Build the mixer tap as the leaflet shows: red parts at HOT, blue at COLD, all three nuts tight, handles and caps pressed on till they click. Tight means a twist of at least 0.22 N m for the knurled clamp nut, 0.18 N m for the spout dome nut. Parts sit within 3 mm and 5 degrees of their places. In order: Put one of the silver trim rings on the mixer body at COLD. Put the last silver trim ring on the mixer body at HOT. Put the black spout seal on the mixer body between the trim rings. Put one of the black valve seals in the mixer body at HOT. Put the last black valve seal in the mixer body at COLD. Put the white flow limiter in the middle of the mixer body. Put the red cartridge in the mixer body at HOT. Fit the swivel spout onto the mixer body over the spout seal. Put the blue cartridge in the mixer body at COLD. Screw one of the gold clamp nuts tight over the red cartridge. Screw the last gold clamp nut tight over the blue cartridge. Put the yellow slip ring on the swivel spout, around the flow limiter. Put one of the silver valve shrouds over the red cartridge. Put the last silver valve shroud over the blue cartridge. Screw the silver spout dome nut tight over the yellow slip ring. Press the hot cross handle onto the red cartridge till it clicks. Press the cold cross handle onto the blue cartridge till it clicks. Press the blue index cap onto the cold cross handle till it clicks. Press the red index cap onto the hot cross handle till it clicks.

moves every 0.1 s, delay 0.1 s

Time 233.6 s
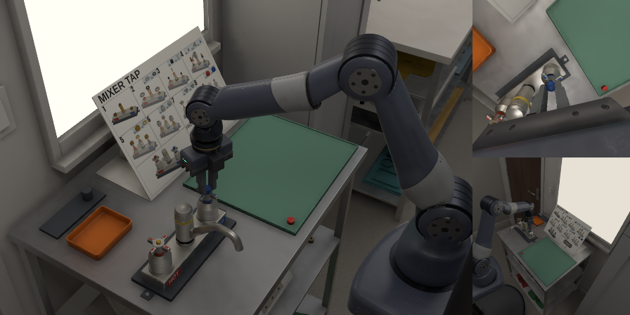C540 R484734494498600500579501561018e559640473

R502510500
R502510501
hold
hold
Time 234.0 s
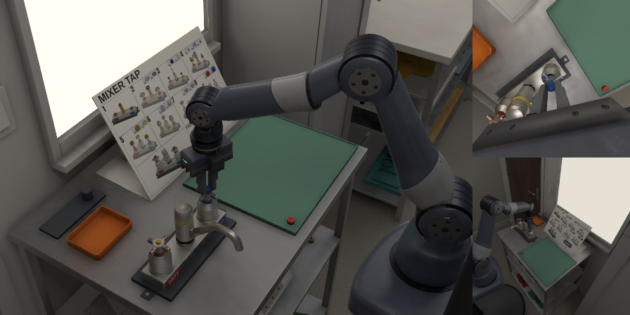C540 R484734494498600500579501561018e559640473

hold
R502503500
R502498500500500500500
R502497500
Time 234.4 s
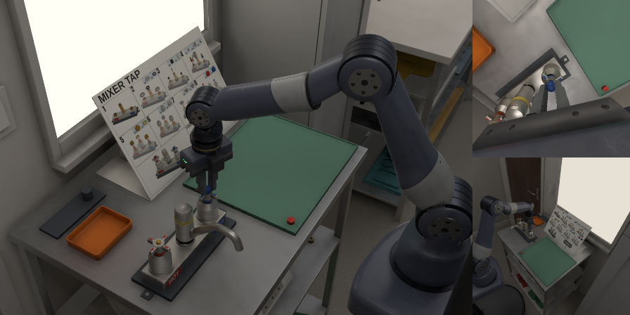C540 R484734494498600500579501561018e559640472

hold
hold
R502497500500500500513
hold
hold
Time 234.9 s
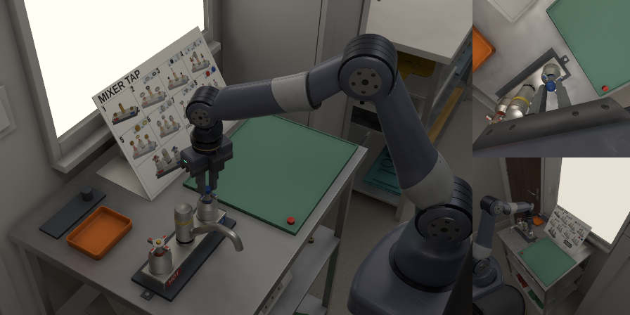C540 R484734494498600500579501561025e559640472

hold
R504495501
R510486501500499500500
R525486501500495500500
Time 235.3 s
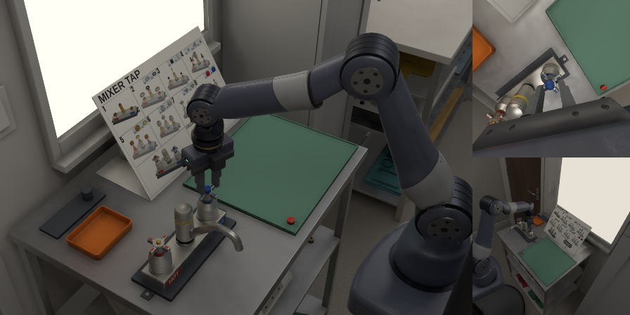C540 R486731494498600501579501562031e562638472

R545497502500491500503
R557510503500489500500
R560519503500488499500
R561527503500488499500
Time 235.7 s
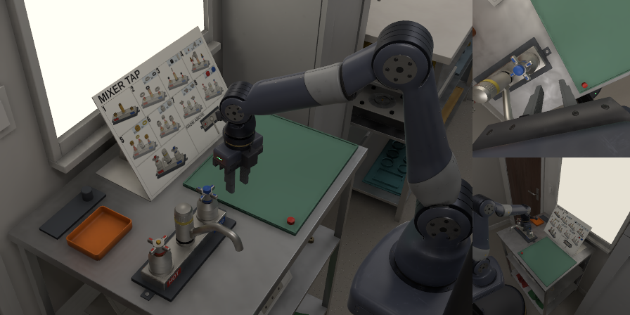C540 R505733494498600500570501572034e573632471

R559532503500489499500
R551533502500490499500
R542533502500492499500
R531530502500494500500
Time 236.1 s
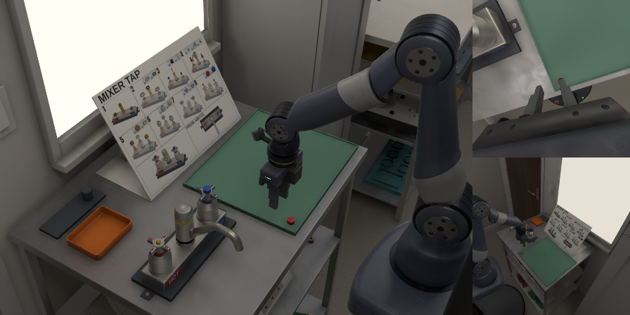C540 R528747495499600500557501582034e583629470

R518524501500496500500
R509515500
R503506500
hold
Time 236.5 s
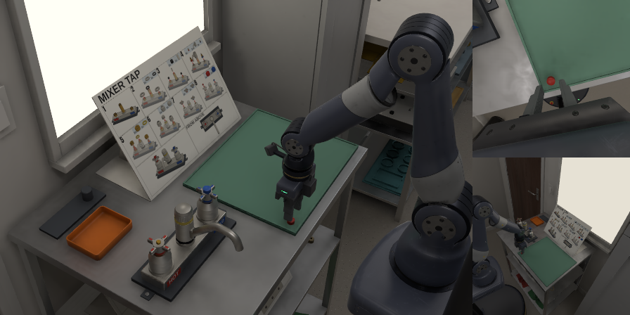C540 R535756495499600500553501585034e580630473

hold
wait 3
R499500500
hold
hold
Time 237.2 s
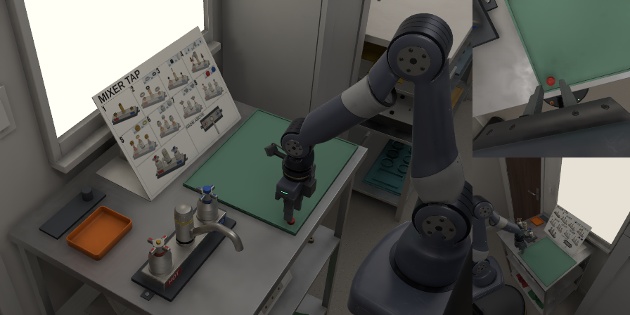C540 R534756496499600500553500585034e580630473

hold
R501508500
R501515500
R500514501
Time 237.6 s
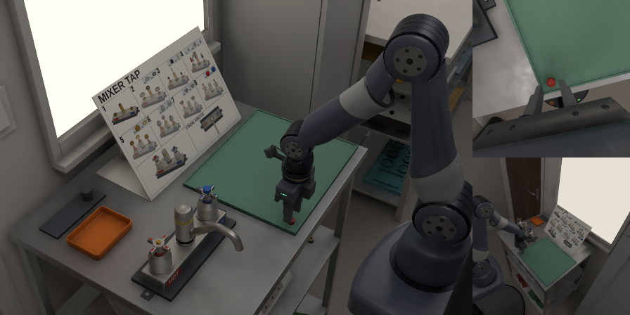C540 R534759495499600500553500585034e579630473

R501509501
R501504500
hold
hold
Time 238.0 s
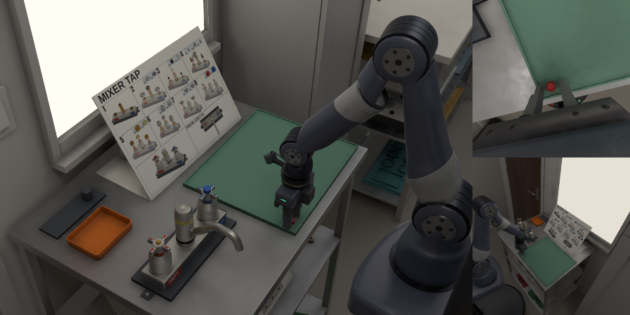C540 R534762496499600500553500585034e575632475

R501500500501500500466
hold
R500499500500500500500
hold
hold
